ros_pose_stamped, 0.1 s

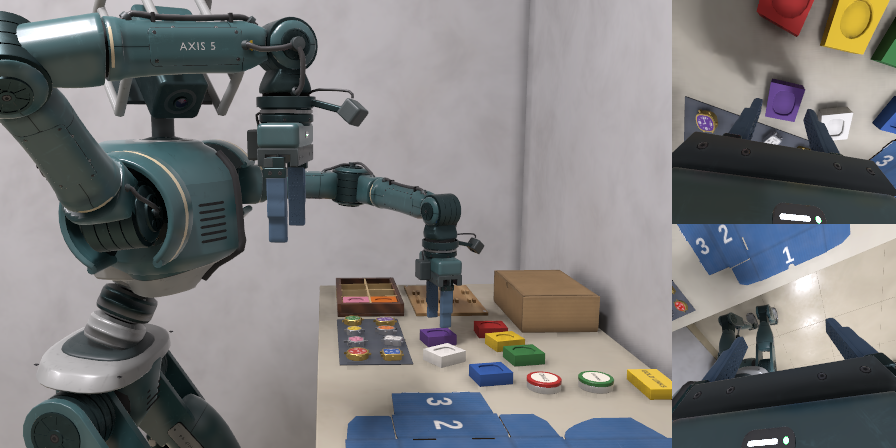R 306 -326 1114, 0 0 -100, 0 -100 0, 110. L 504 171 853, 0 0 -100, 33 -94 0, 59. Base. Camera 463 -1136 1246, -12 98 -16, 99 12 -1
right_pose: {position: {x: 0.3062, y: -0.3264, z: 1.1136}, orientation: {x: 1.000, y: 0.001, z: 0.000, w: 0.000}}
right_gripper: {position: 0.1100}
left_pose: {position: {x: 0.5043, y: 0.1715, z: 0.8533}, orientation: {x: 0.986, y: 0.170, z: 0.000, w: 0.001}}
left_gripper: {position: 0.0593}
base: {forward: 0.0000, left: 0.0000, turn_left: 0.000}

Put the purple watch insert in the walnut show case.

left_pose: {position: {x: 0.5043, y: 0.1715, z: 0.8483}, orientation: {x: 0.986, y: 0.169, z: 0.000, w: 0.001}}
